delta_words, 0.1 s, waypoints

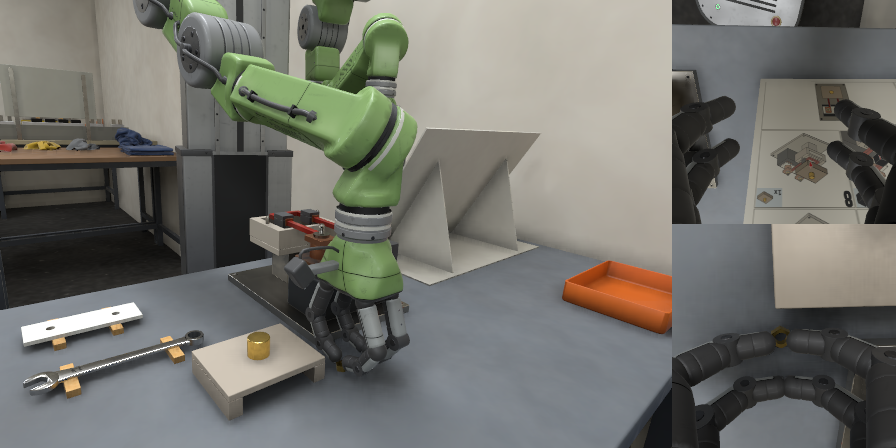R 33 266 417, 0 100 0, -63 0 77, 7, tips 18 -13 131, 18 10 132, -18 5 130, -18 -6 130. L 83 103 828, -1 100 0, 78 0 63, 72, tips 18 44 146, 18 -44 147, -18 -44 147, -18 44 147. Base. Camera 271, 1 25 97, 100 -5 0

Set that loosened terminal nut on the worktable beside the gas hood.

R left 1 down 3 away 1 tipaway 0 close 7t500507496i500490493m500492496r500508496 L right 0 cw 1 open 1t500499500i500500500m500500500r500500500 B501500500
